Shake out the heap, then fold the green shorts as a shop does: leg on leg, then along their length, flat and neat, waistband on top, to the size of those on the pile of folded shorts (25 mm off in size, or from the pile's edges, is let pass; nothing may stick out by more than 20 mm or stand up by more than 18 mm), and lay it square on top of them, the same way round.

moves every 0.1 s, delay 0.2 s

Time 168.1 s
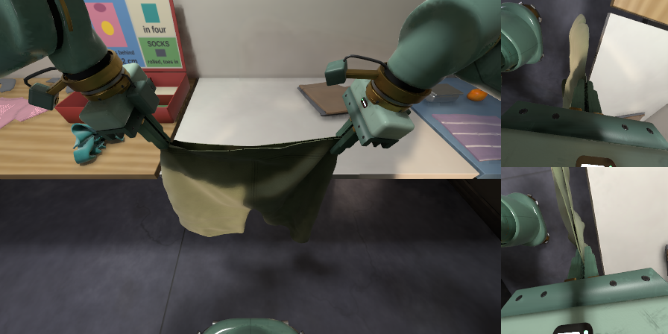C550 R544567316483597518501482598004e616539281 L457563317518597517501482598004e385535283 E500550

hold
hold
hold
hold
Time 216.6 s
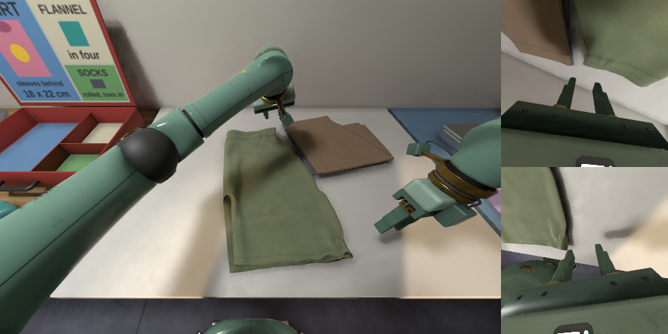C550 R573592286476597490594526522040e637549241 L517584376514584552402519496033e456556302 E500550

R508488505502496500500 L475488485496510508500
R507489504502496500500 L473489483496509507500
R505489505502497500500 L470490482496509507500e472498502
R504490504501498500500 L471492484497508507500
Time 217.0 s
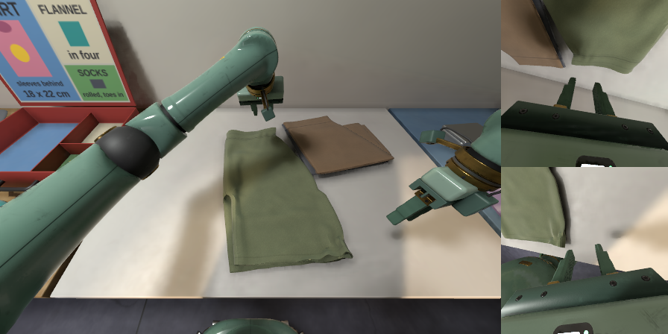C550 R577587289475597491592526528040e637546240 L507579369512588546401508510033e446556303 E500550

R502493503501498500500 L476495487497506505500
R501496502501498500500 L485498491498504503500
R500498501 L493499496
L498500499499500501500
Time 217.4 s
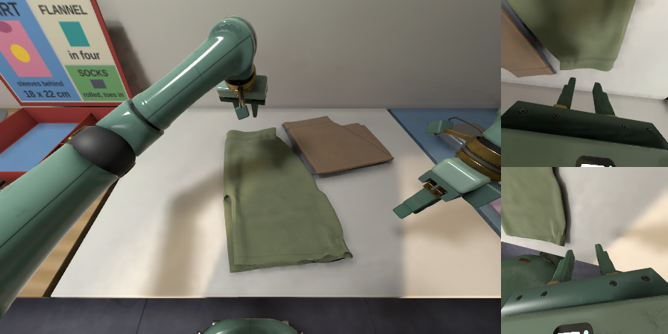C550 R578584290476597492591526531040e637546241 L497576364510590543402501520033e437556303 E500550

hold
hold
L497500500500503501500
L494500501500507502496
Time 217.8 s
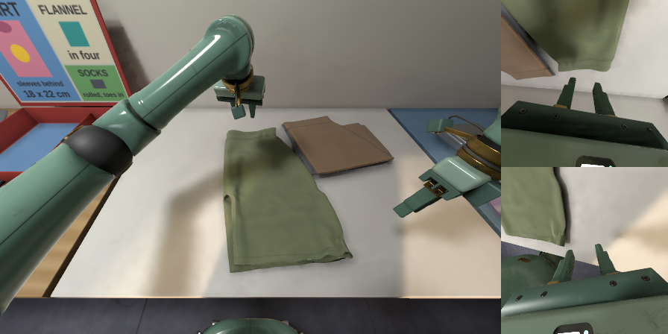C550 R578584290476597492591526532040e637546241 L496576364509590542402500520033e437556303 E500550

L490501502499512504500
L488502502499515505494
L487504503500516506500
L488505503500516506497
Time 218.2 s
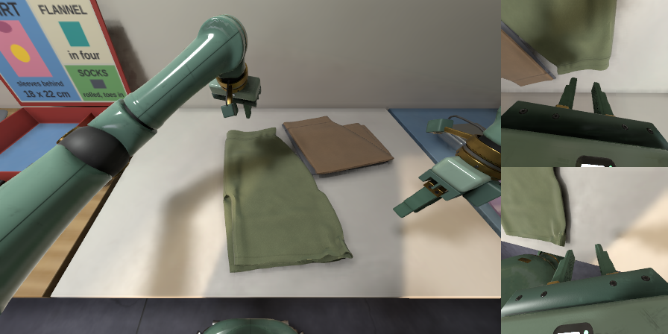C550 R578584290476597492591526532040e637546241 L493577365511591539407495536027e434556303 E500550

L489506504499516506500
L490508504499516506500
L490509504499516506500
L491510504500516505495
